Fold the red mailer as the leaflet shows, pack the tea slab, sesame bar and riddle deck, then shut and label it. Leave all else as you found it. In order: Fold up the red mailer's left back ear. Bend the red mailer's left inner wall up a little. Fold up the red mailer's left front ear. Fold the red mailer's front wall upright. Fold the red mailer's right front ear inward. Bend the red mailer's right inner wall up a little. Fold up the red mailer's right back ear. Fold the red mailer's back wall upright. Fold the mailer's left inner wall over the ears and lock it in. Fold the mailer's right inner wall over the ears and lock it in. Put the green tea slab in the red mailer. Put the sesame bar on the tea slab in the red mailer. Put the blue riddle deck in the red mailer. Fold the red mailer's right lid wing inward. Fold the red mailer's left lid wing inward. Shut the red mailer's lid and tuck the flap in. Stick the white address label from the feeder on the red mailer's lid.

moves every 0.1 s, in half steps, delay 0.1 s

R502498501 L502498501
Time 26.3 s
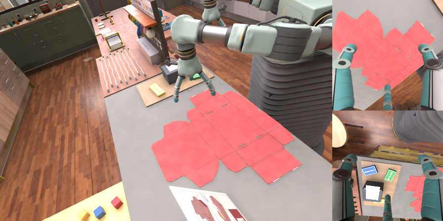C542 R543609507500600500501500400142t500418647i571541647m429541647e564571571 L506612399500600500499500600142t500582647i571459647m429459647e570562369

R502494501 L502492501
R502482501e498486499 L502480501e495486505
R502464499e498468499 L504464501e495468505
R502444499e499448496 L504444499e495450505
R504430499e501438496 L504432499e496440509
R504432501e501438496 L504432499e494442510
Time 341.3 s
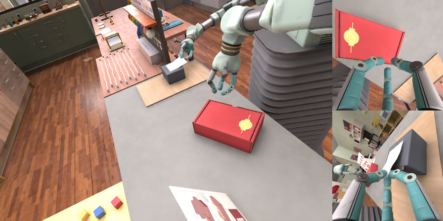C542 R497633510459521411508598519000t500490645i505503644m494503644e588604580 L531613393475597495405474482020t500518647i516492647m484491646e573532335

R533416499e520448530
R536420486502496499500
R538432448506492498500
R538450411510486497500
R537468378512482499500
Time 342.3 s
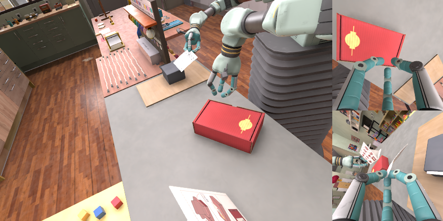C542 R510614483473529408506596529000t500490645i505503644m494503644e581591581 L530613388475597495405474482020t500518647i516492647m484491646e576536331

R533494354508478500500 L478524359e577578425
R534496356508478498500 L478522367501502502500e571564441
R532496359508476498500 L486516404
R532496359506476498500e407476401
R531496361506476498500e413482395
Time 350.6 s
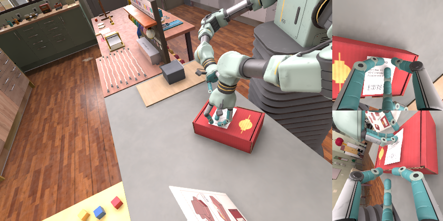C542 R538633411521538410491593537026t500479646i518510646m482511646e546602530 L523637376474596495405474483019t500518647i515491646m485491647e576556324

R506470569t500496500i504502500
R506470569t500496500i504502500m496502500
R504468569t500496500i504502500m496502500 Lm495498501
R505470565
R504478546
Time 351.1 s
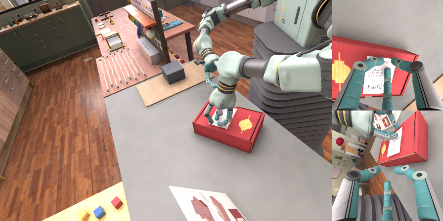C542 R539627425521538410491593537038t500473646i523514646m477513646e550598542 L523637376474596495405474483020t500518647i515491646m484491647e576556324

R505488526
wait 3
Lm498499502
hold
Lm499499502
R502500499 Li506492504
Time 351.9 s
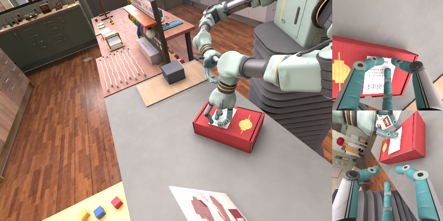C542 R539625429521538410491593537040t500472646i524514646m476514646e552597548 L523637376474596496405474483021t500518647i516491646m483491647e576556324

hold
hold
L513490511m499500501e492490508
L523478525i505492503e492480508
L534480541m499500500
L535490546i501497501m501500499
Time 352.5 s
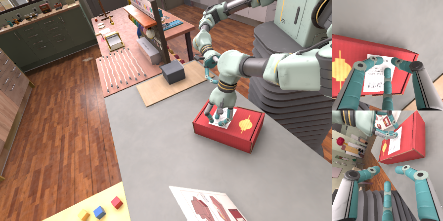C542 R539625429521538410491593537040t500472646i524514646m476514646e552597548 L525636377474597495405474483024t500518647i519488649m483490648e575555324

L529508538i497505498
L518518526i495507497m501500499
L514504521
L515482525
L524472535
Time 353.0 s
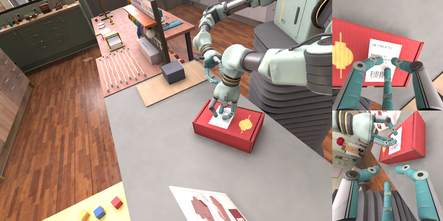C542 R539625429521538410491593537040t500472646i524514646m476514646e552597548 L529637384474597495405474483021t500518647i516490647m484491647e572555327

L530478542
L529496540
L523510531
L515522519
L508526508
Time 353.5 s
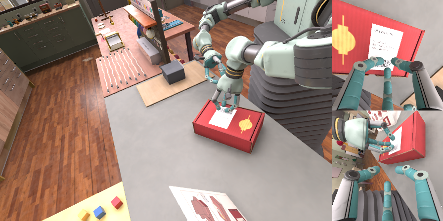C542 R539625429521538410491593537040t500472646i524514646m476514646e552597548 L534635391474597495405474483020t500518647i516491647m484491647e568553331

L505520503
hold
L502504501
hold
hold
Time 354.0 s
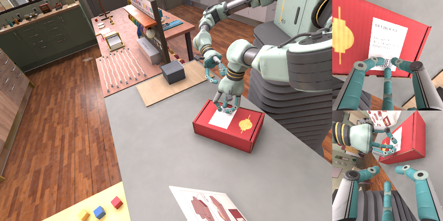C542 R539625429521538410491593537040t500472646i524514646m476514646e552597548 L535638392474597495405474483019t500518647i515492646m484491646e567556331

L494482502t500503500i503497501m498498501e499484504
L487462499t500504500i505496501m496497501
L482442496t500505500i506495501m495497500
L485432492i503498500m497498500
L492428471t500504500i503498500m497498500
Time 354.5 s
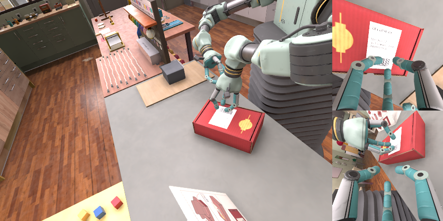C542 R539625429521538410491593537040t500472646i524514646m476514646e552597548 L532633392474597495405474483029t500522647i520488647m481489647e567552332

L498428449t500503500m497498500
L502432425t500504500i504498500m496498500
L509438411
L513442401t500505500i504498500m496498500
L514446405m497498500e590500449
